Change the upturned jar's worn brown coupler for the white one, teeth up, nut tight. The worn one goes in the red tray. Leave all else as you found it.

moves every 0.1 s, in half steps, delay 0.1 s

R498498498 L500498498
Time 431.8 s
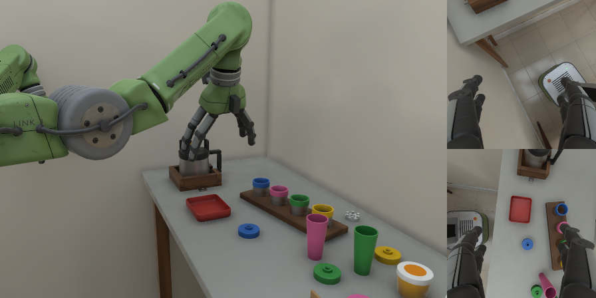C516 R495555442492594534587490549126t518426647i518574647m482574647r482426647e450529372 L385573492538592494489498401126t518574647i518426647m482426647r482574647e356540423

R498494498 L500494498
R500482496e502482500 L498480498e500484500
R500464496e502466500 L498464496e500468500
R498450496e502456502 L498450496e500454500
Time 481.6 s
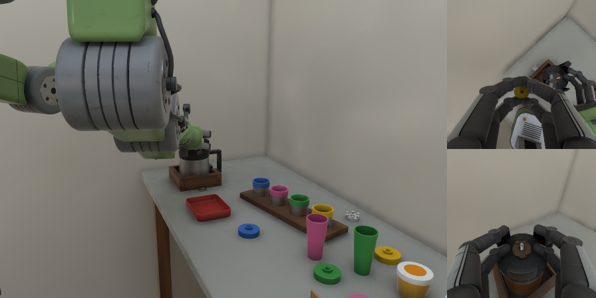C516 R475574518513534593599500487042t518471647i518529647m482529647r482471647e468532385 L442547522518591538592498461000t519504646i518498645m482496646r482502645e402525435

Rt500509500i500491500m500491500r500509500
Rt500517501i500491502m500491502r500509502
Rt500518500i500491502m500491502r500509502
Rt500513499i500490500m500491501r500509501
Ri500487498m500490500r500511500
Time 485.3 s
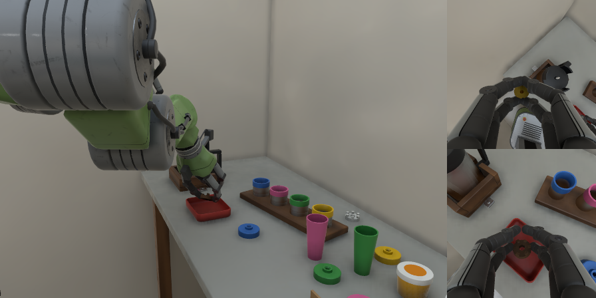C516 R489595466526584548588500452001t518492646i518509646m482522651r482478651e469532360 L442547522518591538592498461000t519504646i518498645m482496646r482502645e402526436

R500514498
hold
hold
Rm500507500r500493500
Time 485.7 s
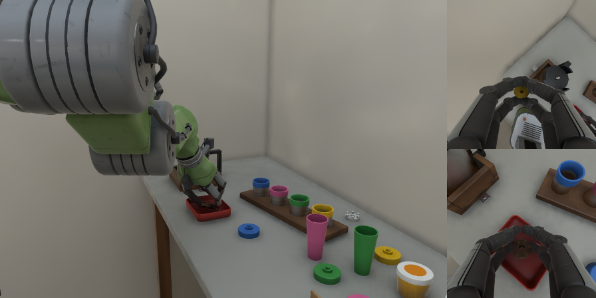C516 R489598466526584548588500452001t518492646i518509646m482522651r482478651e469532360 L442547522518591538592498461000t519504646i518498645m482496646r482502645e402526436

Rm500511500r500489500
Rm500513500r500487500
Rm500507499r500493499
Rm500500497r500500497
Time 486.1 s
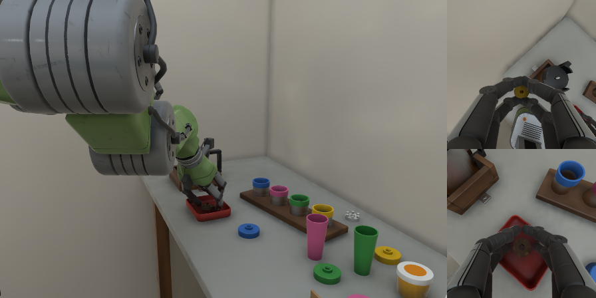C516 R489598466526584548588500452001t518492646i518509646m482532651r482468651e469532360 L442547522518591538592498461000t519504646i518498645m482496646r482502645e402526436

Rm500498497
Rm500497497r500503497
hold
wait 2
R500474498500502500500
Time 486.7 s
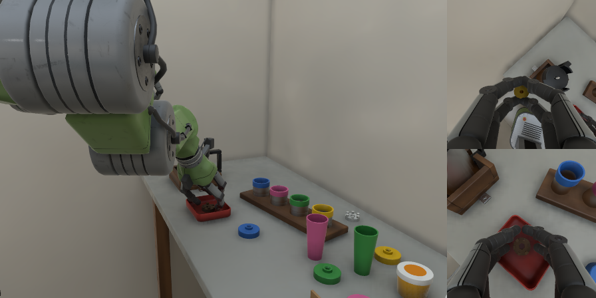C516 R489598466526584548588500452001t518492647i518509646m482529647r482471647e469532360 L442547522518591538592498461000t519504646i518498645m482496646r482502645e402526436

R502446498
R510418498498506500500 Lm500524486
R522400495498514500500
R538388494498520502500
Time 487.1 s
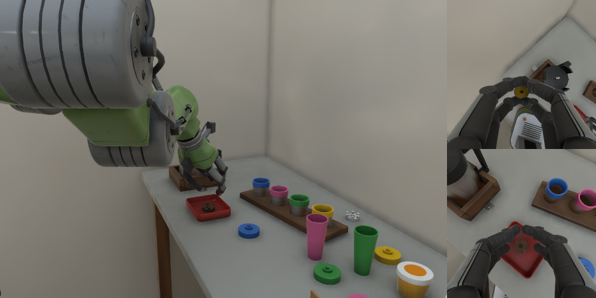C516 R491582466529584546585500447001t518492647i518509646m482529647r482471647e469528360 L442547522518591538592498461000t519504646i518498645m482496646r482502645e402526436

R554392491496522502500
R580418488496528502500
R603446483496532502500
R619474480496534500500
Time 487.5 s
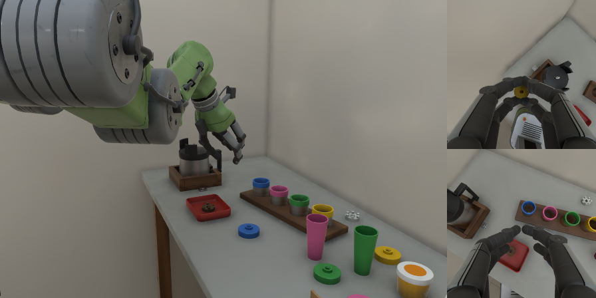C516 R507565463535586538573501432001t518492647i518509646m482529647r482471647e471522364 L442547522518591538592498461000t519504646i518498645m482496646r482502645e402526436

R625490482496534498500
R625498480498534498500
R623498480500534498500
R625500480500536496500
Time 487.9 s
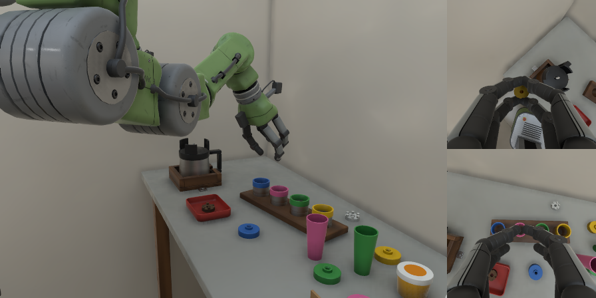C516 R534563459543586527555499416001t518492647i518509646m482529647r482471647e477521372 L442547522518591538592498461000t519504646i518498645m482496646r482502645e402526436

R625500480500536496500
R623500480502536494500
R623506482502536492500
R617528482504536492500
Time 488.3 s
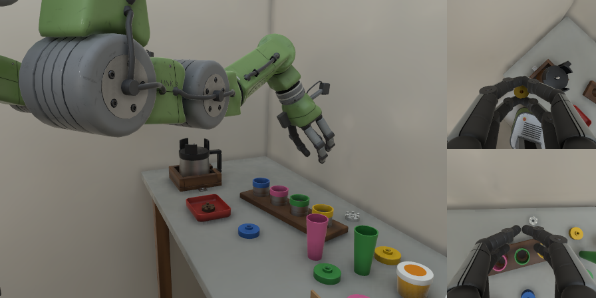C516 R561564455551585515531498405001t518492647i518509646m482529647r482471647e487520381 L442547522518591538592498461000t519504646i518498645m482496646r482502645e402526436

R605552483504534494500
R579572486502526494500
R552580491502518494500
R530568495504510494500
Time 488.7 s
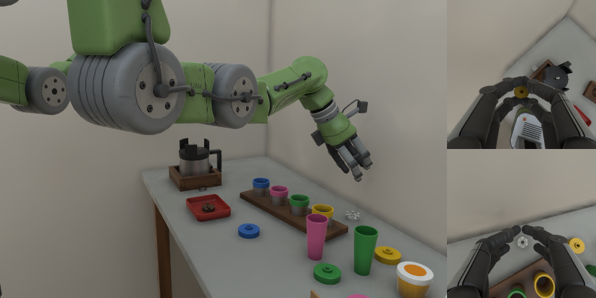C516 R579578452556583505511499401001t518492647i518509646m482529647r482471647e496523388 L443547522518591538592498461000t519504646i518498645m482496646r482502645e402526436

R516548495504506496500
R506524496
R500508498
hold
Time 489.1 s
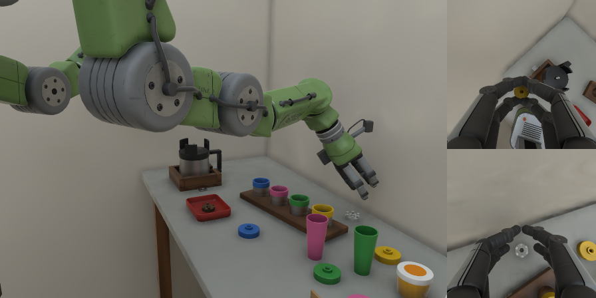C516 R581585452557582505508500400001t518492647i518509646m482529647r482471647e497526388 L442547522518591538592498461000t519505646i518498645m482496646r482502645e402526436

R498500498
hold
Re502526504
Re502526504
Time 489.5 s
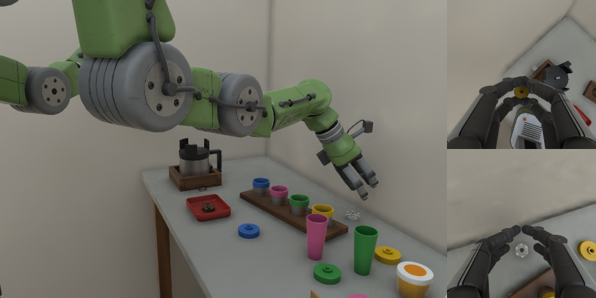C516 R581585452557582505508500400001t518492647i518509646m482529647r482471647e497526388 L442547522518591538592498461000t519505646i518498645m482496646r482502645e402526436

Re502520504
Re502518504
Re502518504
Re502518504
Re502518504
R498500498500502500500
R498504498500510500500
R496510498500518500500
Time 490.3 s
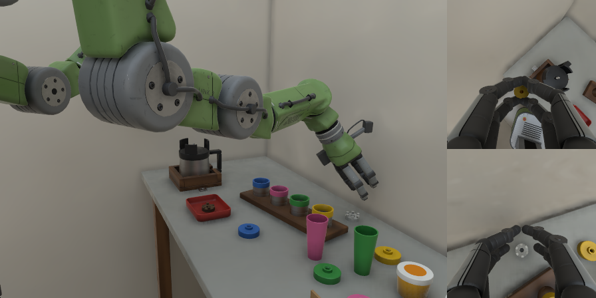C516 R581585452557582504507500400001t518492647i518509646m482529647r482471647e497526389 L442547522518591538592498461000t519505646i518498645m482495646r482502645e402526436

R494516498500528500500
R492520496500534502500
R494522496500538502500
R494524496500538502500
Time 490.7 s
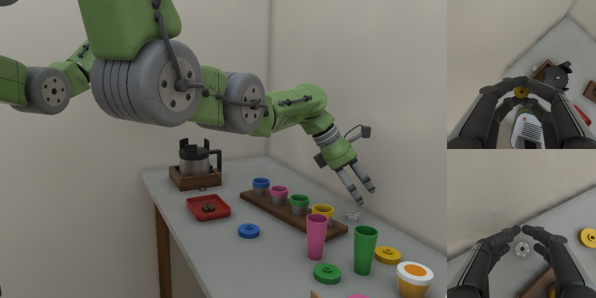C516 R580589451556582492485500401001t518492647i518509646m482529647r482471647e500525396 L442547522518591538592498461000t519505646i518498645m482495646r482502645e402526436

R494530498500532500500
R496536496500522500500
R496536496
R498528498
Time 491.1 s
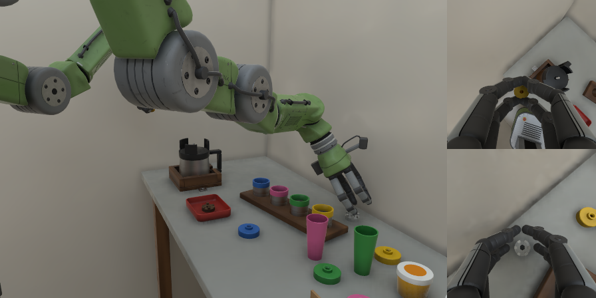C516 R579596451553583480465499406001t518492647i518509646m482529647r482471647e503523402 L442547522518591538592498461000t519505646i518498645m482495646r482502645e402526435

R498516498
R500504496502500500500
hold
hold
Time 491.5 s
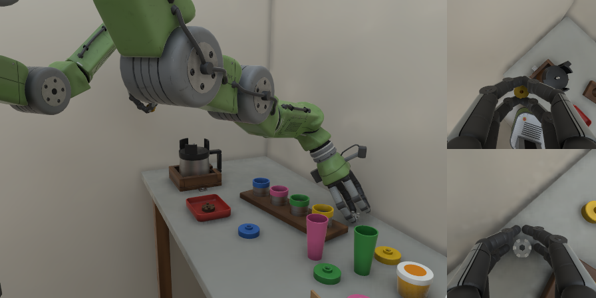C516 R579600450553583480465500406001t518492647i518509646m482529647r482471647e504524402 L442547522518591538592498461000t519505646i518498645m482495646r482502645e402526435

Rm500490499r500508499
R498498498m500494502r500506502
Rm500494502r500506502
Rm500494501r500506501
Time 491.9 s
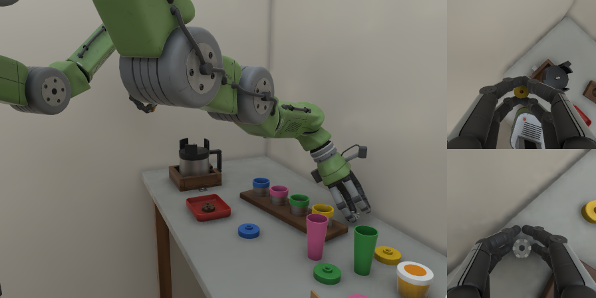C516 R579600451553583480465500406001t518492647i518509646m482524648r482475648e504524402 L442547522518591538592498461000t519505646i518498645m482495647r482502645e402526436

Rm500493501r500507501
Rm500492500r500507500
Rm500492500r500508500
Rm500492499
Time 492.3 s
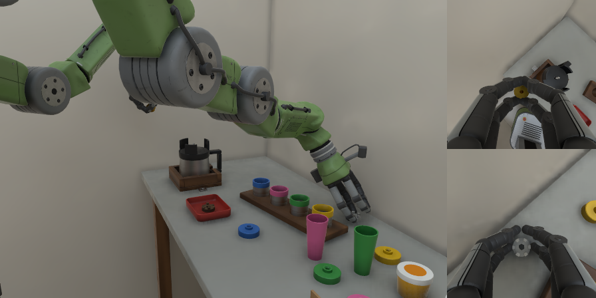C516 R579599451553583480465500406001t518492647i518509646m482523650r482476650e504524402 L442547522518591538592498461000t519505646i518498645m482495647r482502645e402526436

hold
hold
R500482498
R498460498500498502500
R490434504498492504500
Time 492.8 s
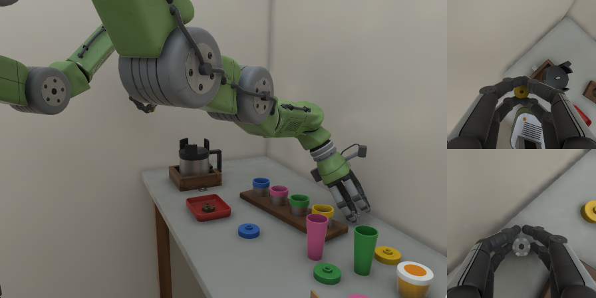C516 R579597451553583481465500406001t518492646i518509646m482523651r482476651e503523401 L442547522518591538592498461000t519505646i518498645m482495647r482502645e402526436

R480418509498484506500
R473400515498478508500
R463390522497472512500
R448396535497466514500
